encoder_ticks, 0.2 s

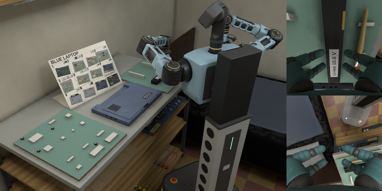R joints 105 84 -74 137 114 -109 -48, 301 -285 1036, 0 0 -100, -25 97 0, 34, tips 19 -25 110, 19 25 109, -19 25 109, -19 -25 110. L joints 101 3 -113 65 109 -75 87, 527 -10 872, 0 0 -100, -87 -50 0, 39, tips 19 28 112, 19 -28 112, -19 -27 112, -19 28 112. Torso joints 636. Base. Camera -903 910 1740, 75 -40 -53, -47 -88 0
3246,3006,1201,3604,3346,803,1506,34,19,-25,110,19,25,109,-19,25,109,-19,-25,110,3192,2085,765,2789,3293,1196,3041,39,19,28,112,19,-28,112,-19,-27,112,-19,28,112,636,0,0,2048

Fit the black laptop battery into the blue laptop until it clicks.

3247,3006,1201,3604,3346,803,1506,34,19,-25,110,19,26,109,-19,26,109,-19,-25,110,3189,2084,764,2787,3292,1198,3039,39,19,28,112,19,-28,112,-19,-27,112,-19,28,112,636,0,0,2048
